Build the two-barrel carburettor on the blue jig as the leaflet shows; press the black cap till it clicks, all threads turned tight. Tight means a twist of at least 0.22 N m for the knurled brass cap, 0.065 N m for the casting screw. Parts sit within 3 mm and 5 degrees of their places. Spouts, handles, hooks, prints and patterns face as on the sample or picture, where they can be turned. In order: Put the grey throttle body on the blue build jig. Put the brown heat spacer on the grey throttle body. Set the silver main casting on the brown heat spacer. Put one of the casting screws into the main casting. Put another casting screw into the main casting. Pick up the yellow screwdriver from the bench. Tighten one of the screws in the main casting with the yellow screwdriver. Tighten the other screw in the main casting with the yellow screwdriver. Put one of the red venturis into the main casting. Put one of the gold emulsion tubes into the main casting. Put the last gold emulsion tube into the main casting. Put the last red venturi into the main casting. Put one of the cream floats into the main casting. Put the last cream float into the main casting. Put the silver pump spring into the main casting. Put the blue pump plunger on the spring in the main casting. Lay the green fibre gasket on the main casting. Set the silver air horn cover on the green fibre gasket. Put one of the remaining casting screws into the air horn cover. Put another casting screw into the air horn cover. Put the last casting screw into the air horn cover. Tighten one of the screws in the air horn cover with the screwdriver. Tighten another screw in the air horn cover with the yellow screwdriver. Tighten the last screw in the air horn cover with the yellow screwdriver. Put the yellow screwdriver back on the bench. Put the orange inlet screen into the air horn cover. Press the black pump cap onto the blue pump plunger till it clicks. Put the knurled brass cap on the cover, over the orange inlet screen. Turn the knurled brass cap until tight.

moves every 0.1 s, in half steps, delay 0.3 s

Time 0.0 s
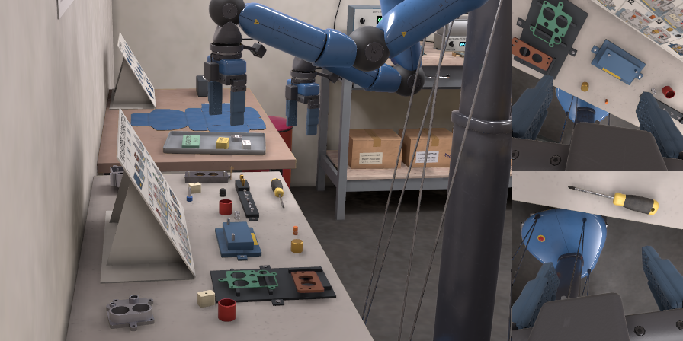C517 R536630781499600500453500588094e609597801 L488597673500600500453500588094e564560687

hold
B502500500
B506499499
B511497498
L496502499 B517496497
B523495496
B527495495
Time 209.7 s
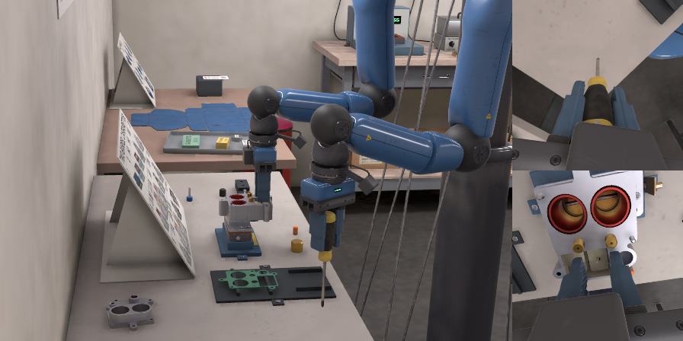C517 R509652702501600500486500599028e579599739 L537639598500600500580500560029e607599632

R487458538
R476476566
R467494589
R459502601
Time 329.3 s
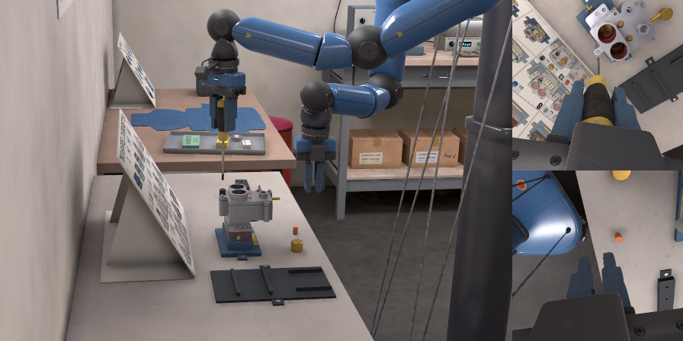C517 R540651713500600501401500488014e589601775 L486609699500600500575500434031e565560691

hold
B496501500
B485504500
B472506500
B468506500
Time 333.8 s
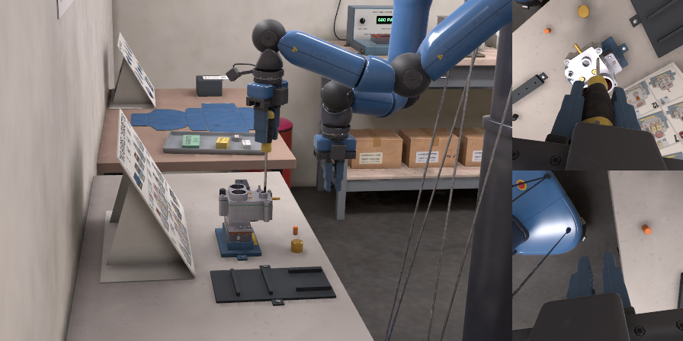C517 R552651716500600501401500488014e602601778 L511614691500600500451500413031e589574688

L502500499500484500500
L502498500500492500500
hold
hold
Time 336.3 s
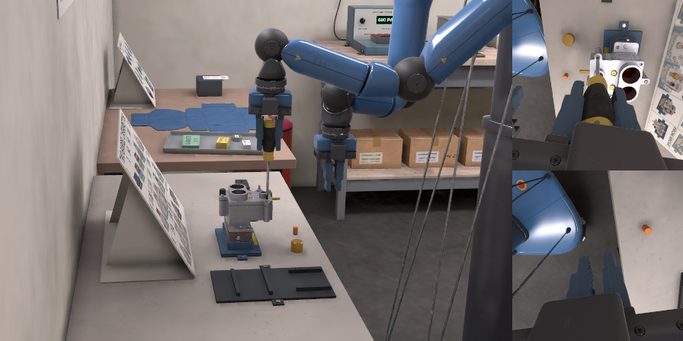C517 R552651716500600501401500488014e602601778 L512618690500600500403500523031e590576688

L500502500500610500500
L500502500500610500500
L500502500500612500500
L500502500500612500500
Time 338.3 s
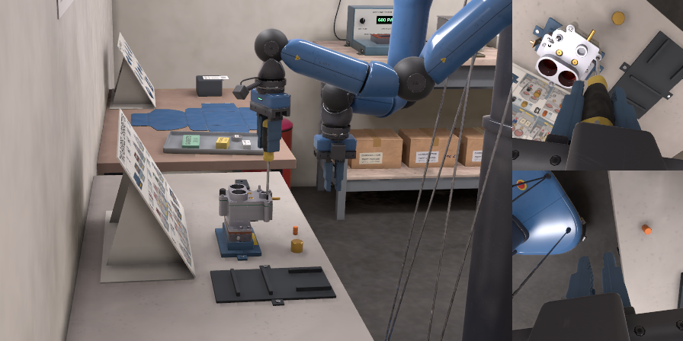C517 R552651716500600501401500488014e602601778 L512619690500600500537500407031e590576688

hold
L500496500500492500500
L500490500500474500500
L500490500500438500500
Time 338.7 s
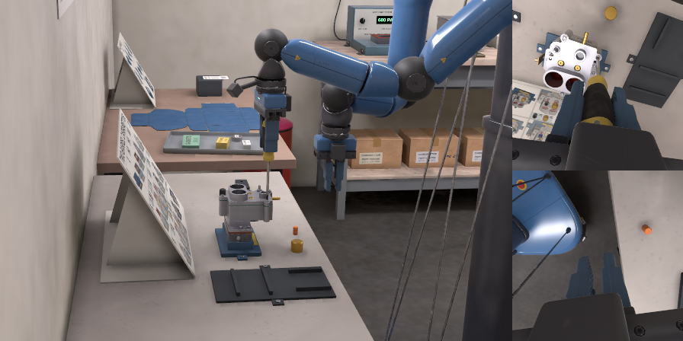C517 R552651716500600501401500488014e602601778 L512619690500600500525500403031e590576688

L500496500500402500500
L500500500500388500500
L500498500500384500500
L500498500500384500500
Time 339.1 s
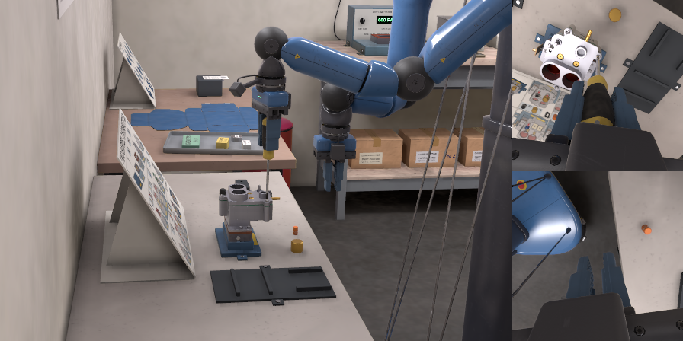C517 R552651716500600501401500488014e602601778 L512617690500600500556500417031e590576688

L500498498500384500500
L502500499500384500500
L502500500500384500500
L502500500500384500500
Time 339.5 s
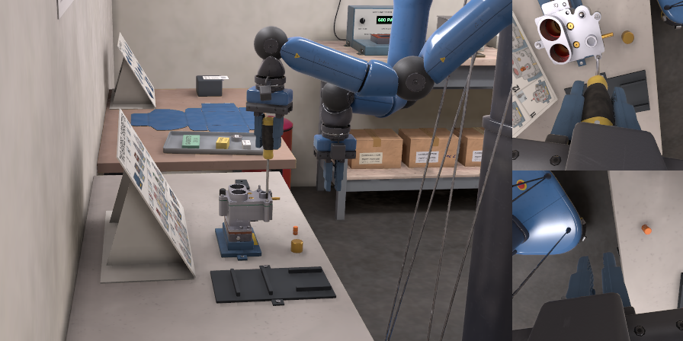C517 R552651716500600501401500488014e602601778 L512617690500600500598500479031e590576688

L500498500500384500500
L500498500502384500500
L500498500502384500500
L502500500500384500500
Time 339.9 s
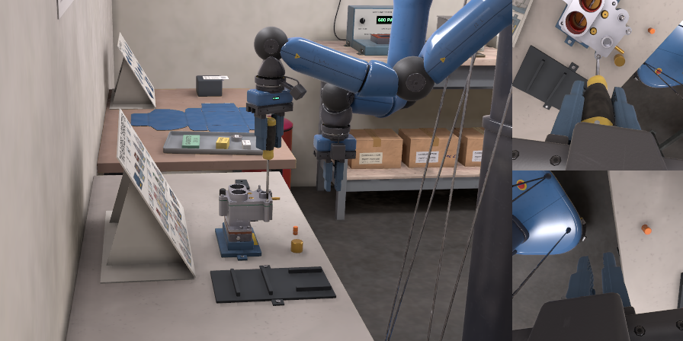C517 R552651716500600501401500488014e602601778 L512617690500600500571500571031e590576688

L502500500500384500500
L502498500500384500500
L500498500500384500500
L500500502500384500500
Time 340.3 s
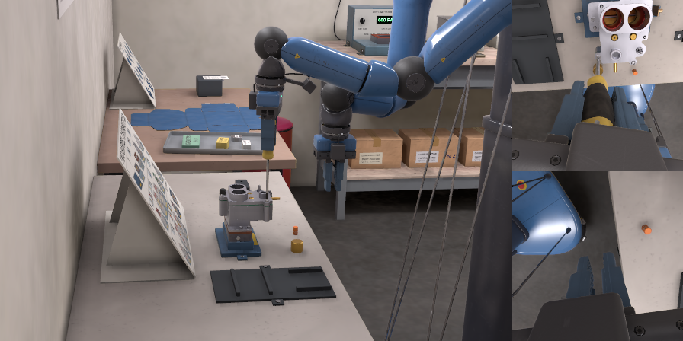C517 R552651716500600501401500488014e602601778 L512617690500600500490500600031e590576688

L500500502500382500500
L500498500500384500500
L500498500500388500500
L502498500500404500500
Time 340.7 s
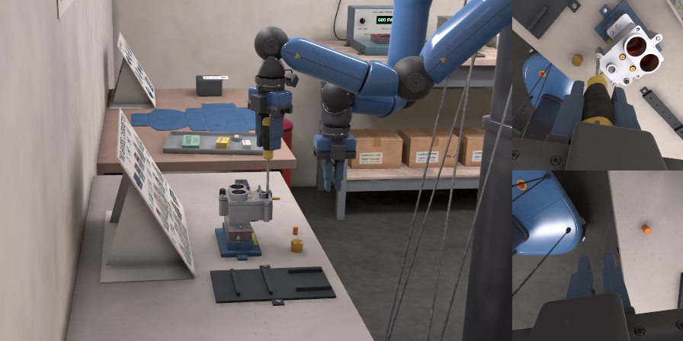C517 R552651716500600501401500488014e602601778 L512618690500600500417500556031e590576688

L502500500500428502500
L500504500500460502500
L500506500500486500500
L500506500
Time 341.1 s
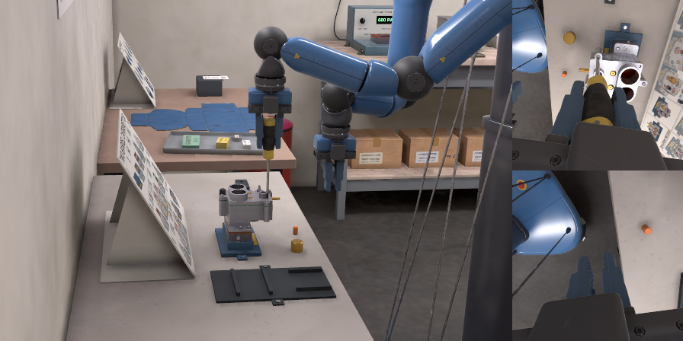C517 R552651716500600501401500488014e602601778 L512617690500600500402500482031e590576688

L500504500
hold
hold
L500502500500550500500
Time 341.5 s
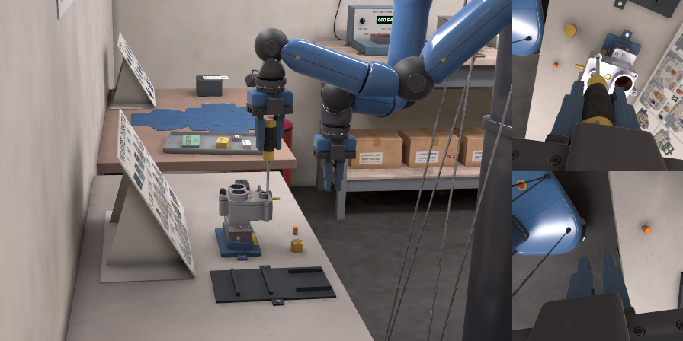C517 R552651716500600501401500488014e602601778 L512619690500600500405500470031e590576688

L500502500500600500500
L500502500500616500500
L500502500500618500500
L500502500500620500500
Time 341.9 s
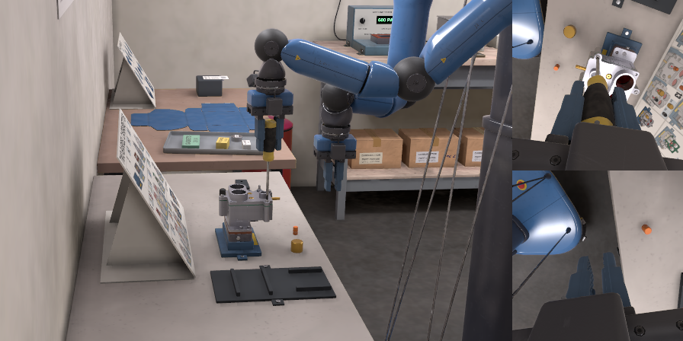C517 R552651716500600501401500488014e602601778 L512619690500600500400500496031e590576688

L500502500500620500500
L500502500500618500500
L500502500500618500500
L500502500500620500500
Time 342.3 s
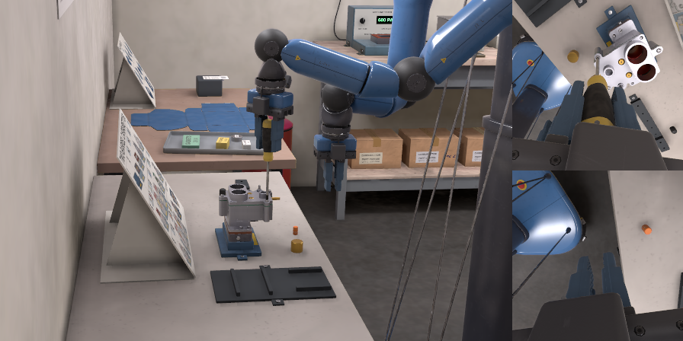C517 R552651716500600501401500488014e602601778 L512619690500600500434500575031e590576688

L500502500500620500500
L500502500500620500500
L500502500500618500500
L500502500500618500500
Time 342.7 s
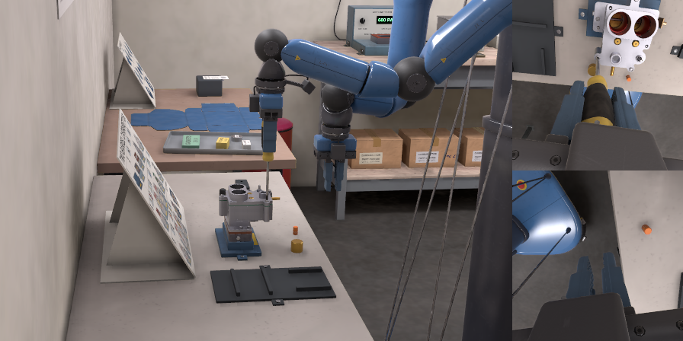C517 R552651716500600501401500488014e602601778 L512619690500600500517500599031e590576688

L500502500498620500500
L500502500498620500500
L500502500500618500500
L500502500500618500500
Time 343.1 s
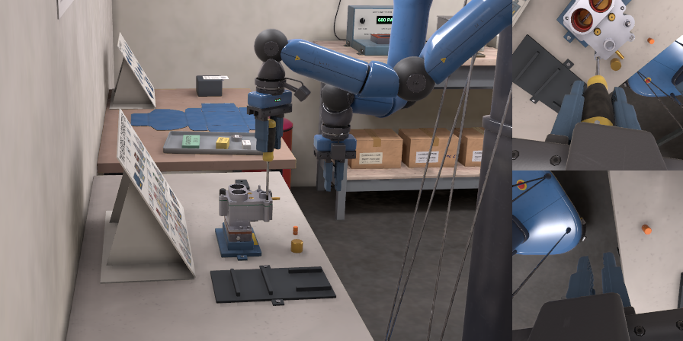C517 R552651716500600501401500488014e602601778 L512619690500600500587500548031e590576688

L500502500500620500500
L500502500500620500500
L500502500500616500500
L500502500500600500500
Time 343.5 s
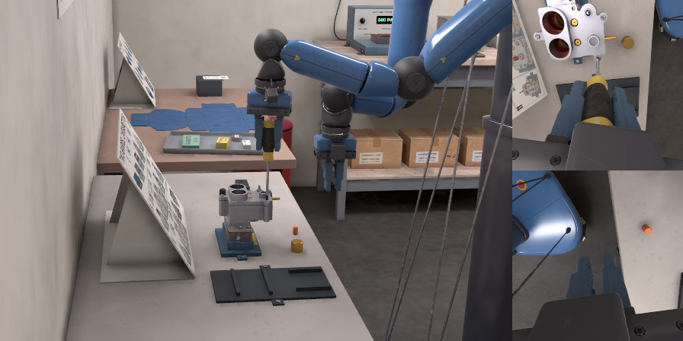C517 R552651716500600501401500488014e602601778 L512619690500600500596500473031e590576688

L500502500500580500500
L500502500500546500500
L500502500500516500500
hold
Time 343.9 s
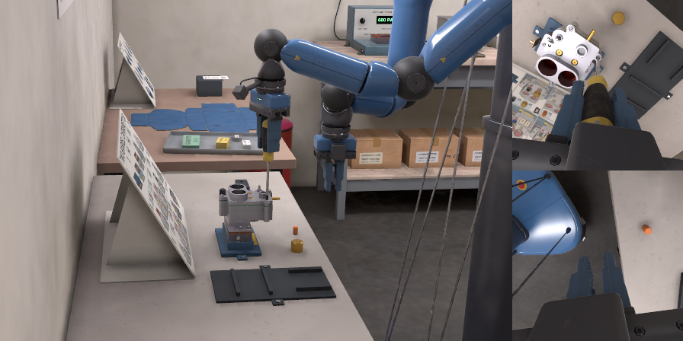C517 R552651716500600501401500488014e602601778 L512619690500600500538500407031e590576688

hold
L500496500500490500500
L500490500500474500500
L500490500500438500500
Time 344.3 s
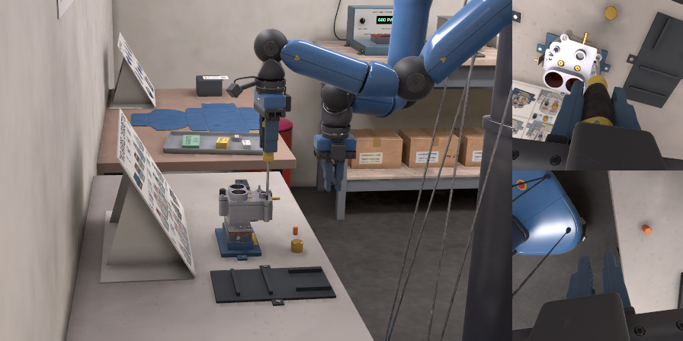C517 R552651716500600501401500488014e602601778 L512619690500600500525500403031e590576688

L502496500500404500500
L502500500500388500500
L502500500500384500500
L500498500500384500500
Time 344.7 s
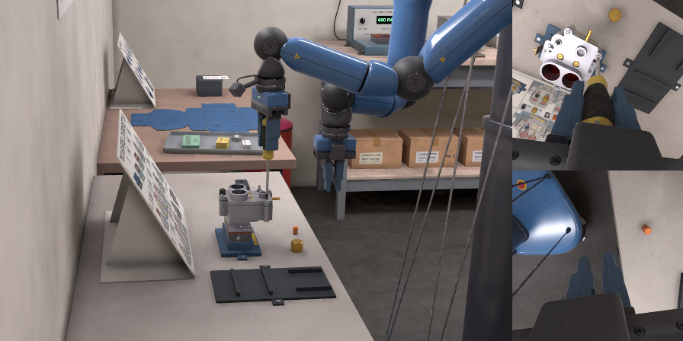C517 R552651716500600501401500488014e602601778 L512617690500600500556500417031e590576688

L500498500500384500500
L500498500500384500500
L500500500500384500500
L502500500500384500500
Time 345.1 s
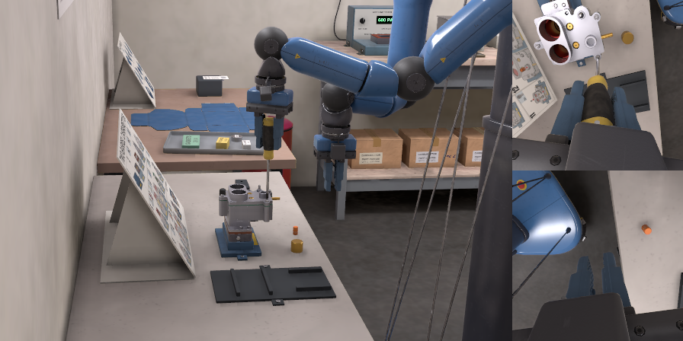C517 R552651716500600501401500488014e602601778 L512617690500600500599500490031e590576688

L502498500500384500500
L500498500500384500500
L500500500500384500500
L500500500502382500500
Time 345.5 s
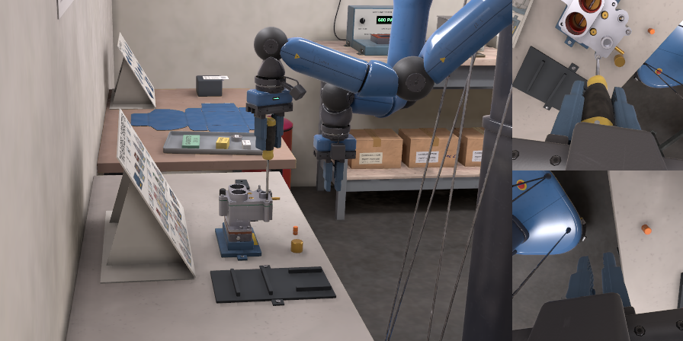C517 R552651716500600501401500488014e602601778 L512618690500600500571500571031e590576688

L500498500502384500500
L500498500500384500500
L500500500500384500500
L502500500500384500500
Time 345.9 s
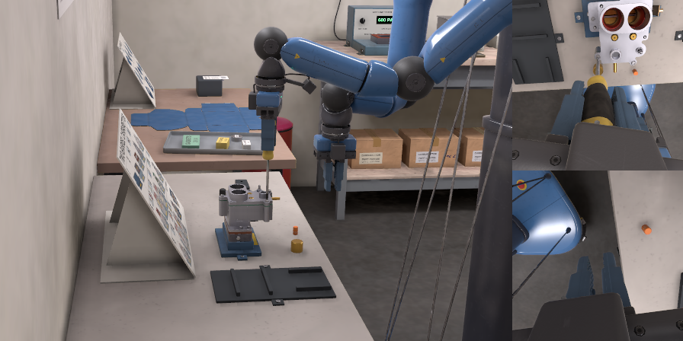C517 R552651716500600501401500488014e602601778 L512618690500600500490500600031e590576688

L502498500500384500500
L500498500500384500500
L500498500500388500500
L500500500500404500500
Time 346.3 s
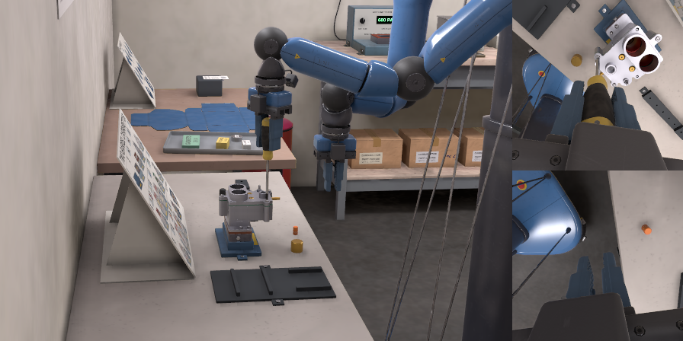C517 R552651716500600501401500488014e602601778 L512618690500600500424500564031e590576688

L500500500500428500500
L500502500500460500500
L500506500
L502506500500498500500
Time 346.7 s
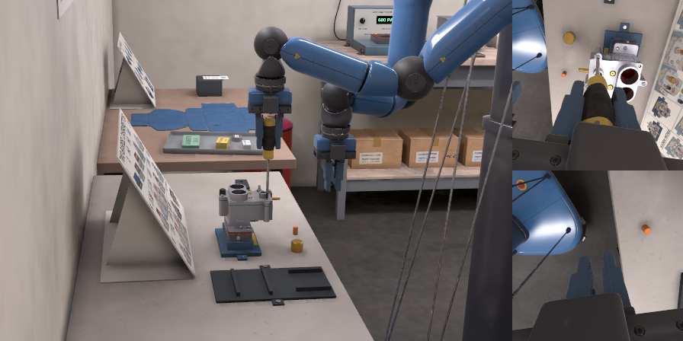C517 R552651716500600501401500488014e602601778 L512618690500600500402500482031e590576688

L502504500
hold
L500502500
hold
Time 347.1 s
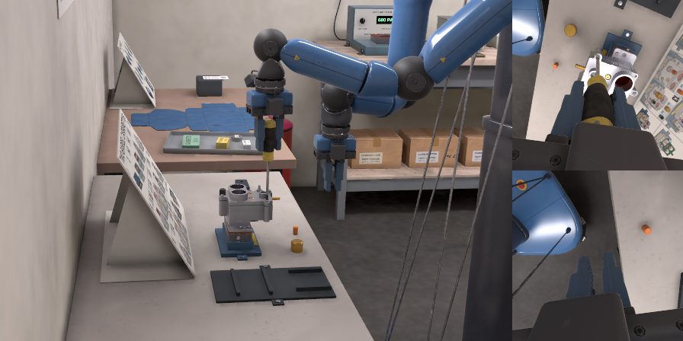C517 R552651716500600501401500488014e602601778 L512619690500600500404500471031e590576688

hold
L500502500500550500500
L500502500500600500500
L500502500500616500500
L500502500500618500500
